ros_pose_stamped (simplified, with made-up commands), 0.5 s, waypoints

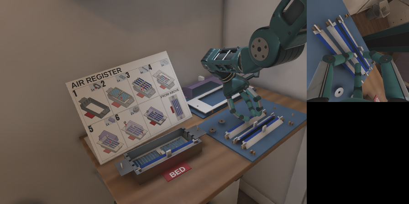R 387 -100 68, -67 -15 -73, -54 77 34, 30, tips 0 -23 152, 20 12 152, -20 12 153. Base. Camera -96 422 525, 83 -27 -49, -37 -92 -12
pose: {position: {x: 0.3871, y: -0.1005, z: 0.0684}, orientation: {x: 0.337, y: -0.867, z: -0.056, w: 0.364}}
gripper: {position: 0.0300}
thumb: {thumb_x: 0.0000, thumb_y: -0.0231, thumb_z: 0.1525}
index: {index_x: 0.0204, index_y: 0.0118, index_z: 0.1523}
middle: {middle_x: -0.0202, middle_y: 0.0117, middle_z: 0.1526}
base: {forward: 0.0000, left: 0.0000, turn_left: 0.000}

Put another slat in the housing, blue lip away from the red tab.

pose: {position: {x: 0.3729, y: -0.1034, z: 0.0464}, orientation: {x: 0.332, y: -0.870, z: -0.056, w: 0.361}}
thumb: {thumb_x: 0.0000, thumb_y: -0.0239, thumb_z: 0.1525}
index: {index_x: 0.0199, index_y: 0.0116, index_z: 0.1522}
middle: {middle_x: -0.0205, middle_y: 0.0113, middle_z: 0.1526}
